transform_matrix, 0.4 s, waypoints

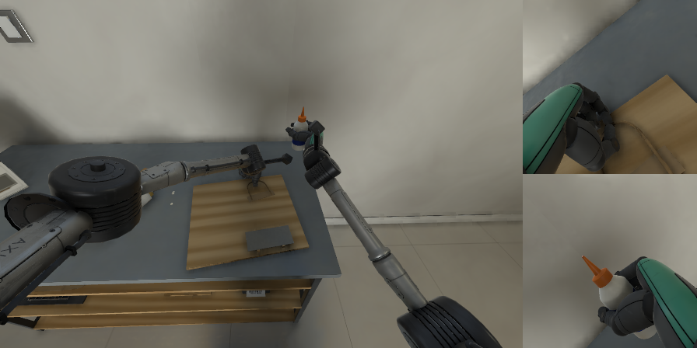R 709 -100 212, 77 61 -18, 63 -76 14, 4, tips 15 33 123, 21 54 124, 4 49 123, -13 49 121, -27 61 109. L 676 25 3, 1 1 -100, -99 -17 -1, 0, tips 18 -40 106, 19 -55 107, 6 -43 72, -10 -40 64, -21 -39 57. Base. Head 0 34. Camera 155 0 527, 74 0 -68, 0 -100 0
right matrix: 0.058 0.631 0.773 0.709 0.221 -0.764 0.607 -0.100 0.974 0.135 -0.184 0.212; gripper: 0.004; thumb: 0.015 0.033 0.123; index: 0.021 0.054 0.124; middle: 0.004 0.049 0.123; ring: -0.013 0.049 0.121; little: -0.027 0.061 0.109
left matrix: 0.171 -0.985 0.006 0.676 -0.985 -0.171 0.006 0.025 -0.005 -0.007 -1.000 0.003; gripper: 0.000; thumb: 0.018 -0.040 0.106; index: 0.019 -0.055 0.107; middle: 0.006 -0.043 0.072; ring: -0.010 -0.040 0.064; little: -0.021 -0.039 0.057
base: 0.000 0.000 0.000
head: -0.002 0.593

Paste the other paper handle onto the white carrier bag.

right matrix: 0.059 0.631 0.773 0.709 0.221 -0.764 0.607 -0.100 0.973 0.135 -0.185 0.212; gripper: 0.000; thumb: 0.018 0.047 0.119; index: 0.020 0.048 0.122; middle: 0.004 0.050 0.123; ring: -0.012 0.047 0.120; little: -0.027 0.059 0.108
left matrix: 0.169 -0.986 0.001 0.674 -0.986 -0.169 0.007 0.024 -0.007 -0.002 -1.000 0.017; thumb: 0.018 -0.042 0.105; index: 0.019 -0.051 0.106; middle: 0.006 -0.043 0.067; ring: -0.010 -0.040 0.059; little: -0.020 -0.040 0.055
